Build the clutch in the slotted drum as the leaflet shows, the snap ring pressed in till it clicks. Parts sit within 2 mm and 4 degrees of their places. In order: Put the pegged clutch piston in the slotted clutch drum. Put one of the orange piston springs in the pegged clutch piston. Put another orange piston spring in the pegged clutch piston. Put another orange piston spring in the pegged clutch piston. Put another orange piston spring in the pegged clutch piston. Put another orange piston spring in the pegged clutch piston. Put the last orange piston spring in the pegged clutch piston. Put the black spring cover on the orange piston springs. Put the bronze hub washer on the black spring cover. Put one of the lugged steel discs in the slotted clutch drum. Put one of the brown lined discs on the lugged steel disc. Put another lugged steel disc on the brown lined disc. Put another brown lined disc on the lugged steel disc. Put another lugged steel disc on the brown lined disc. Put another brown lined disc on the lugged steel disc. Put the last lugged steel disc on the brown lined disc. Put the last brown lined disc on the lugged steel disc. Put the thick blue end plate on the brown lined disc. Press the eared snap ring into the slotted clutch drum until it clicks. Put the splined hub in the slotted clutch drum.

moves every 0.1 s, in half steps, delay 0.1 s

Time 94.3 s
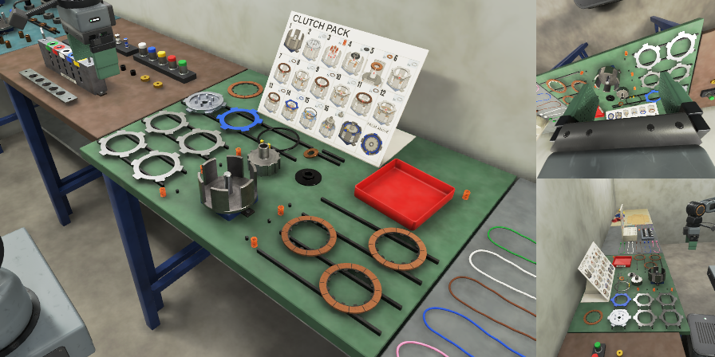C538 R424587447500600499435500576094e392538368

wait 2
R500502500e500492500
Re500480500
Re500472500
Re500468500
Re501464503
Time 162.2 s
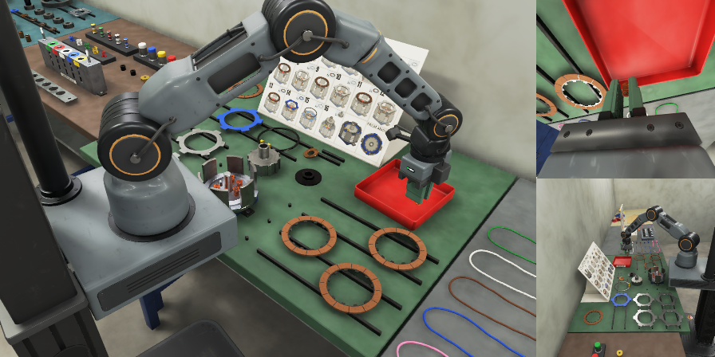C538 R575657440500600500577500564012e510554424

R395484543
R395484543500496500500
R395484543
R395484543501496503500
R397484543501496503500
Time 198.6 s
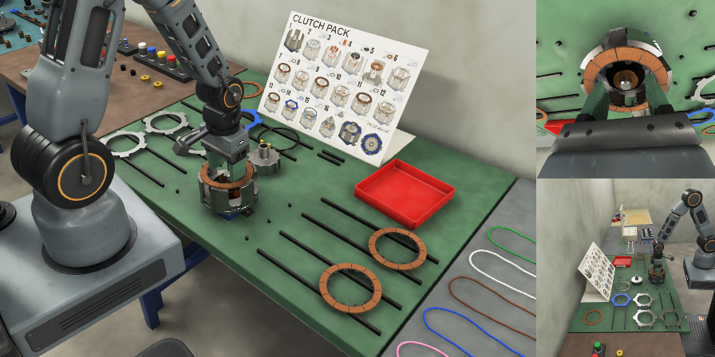C538 R479652451500600500426501567056e449530417

R500510500
R500510500
R500512500
R500512500
R500510500
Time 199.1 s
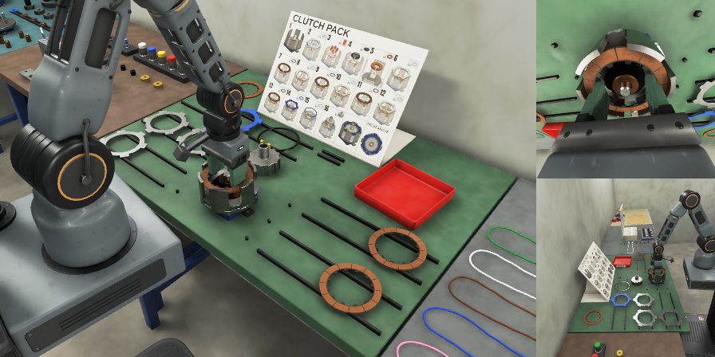C538 R479655451500600500426501567056e451532420

R500510500
R500510500
R500508500
R500504500
hold
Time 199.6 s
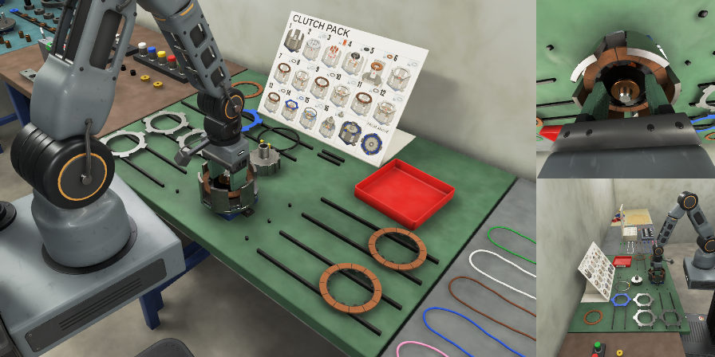C538 R479658451500600500426501567056e452533421

hold
R500500500500500500490
hold
hold
hold
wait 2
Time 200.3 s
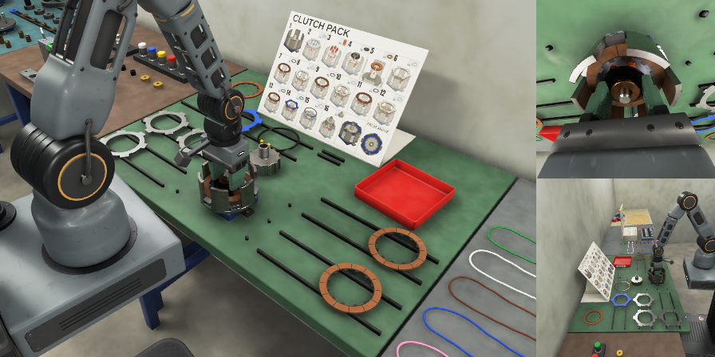C538 R479658451500600500426501567046e452533422

hold
hold
R500480500
R499460502500500500506
R492446519
R484448541
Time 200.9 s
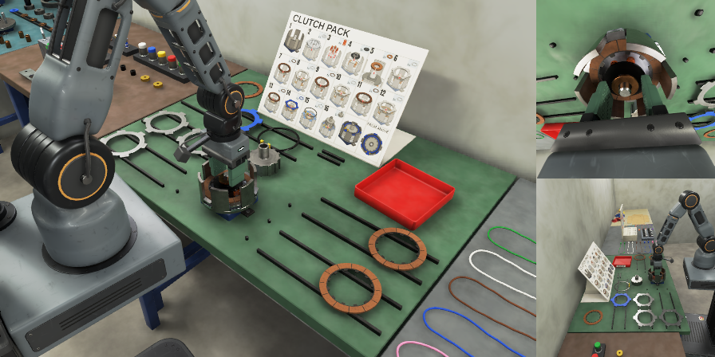C538 R478653452501600500426501567046e448530418

R472468571
R464494590
R460512599
R460518601
R460524599
